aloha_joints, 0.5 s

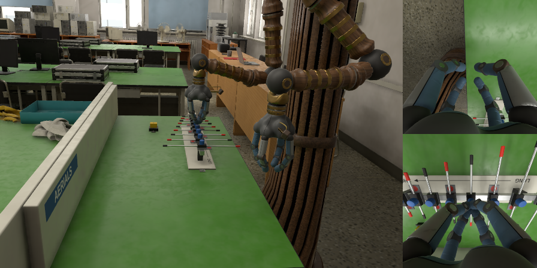R joints -11 -15 -11 120 -3 -106 -31, 386 -98 144, 0 -1 -100, 61 79 0, 0, tips 0 -9 180, 12 -1 180, 3 10 181, -8 2 180. L joints -3 -51 39 133 30 -89 -152, 119 475 164, 0 0 -100, 61 79 0, 36, tips 0 28 179, 28 0 179, 0 -28 179, -28 0 179. Torso joints 637. Base. Camera 339 1572 624, 1 -95 -31, -100 -3 4
[-0.055, -0.899, 0.684, 2.321, 0.520, -1.551, -2.650, 0.18, 0.000, 0.028, 0.179, 0.028, 0.000, 0.179, 0.000, -0.028, 0.179, -0.028, 0.000, 0.179, -0.196, -0.254, -0.195, 2.103, -0.055, -1.855, -0.550, 0.00, 0.000, -0.009, 0.180, 0.012, -0.001, 0.180, 0.003, 0.010, 0.181, -0.008, 0.002, 0.180, 0.637, 0.000, 0.000, 0.000]

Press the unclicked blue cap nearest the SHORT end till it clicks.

[-0.056, -0.897, 0.684, 2.320, 0.520, -1.551, -2.650, 0.18, 0.000, 0.027, 0.178, 0.027, 0.000, 0.178, 0.000, -0.027, 0.178, -0.028, 0.000, 0.179, -0.198, -0.258, -0.199, 2.055, -0.051, -1.802, -0.540, 0.00, 0.000, -0.002, 0.176, 0.004, 0.001, 0.175, 0.001, 0.001, 0.175, 0.000, 0.001, 0.175, 0.637, 0.000, 0.000, 0.000]
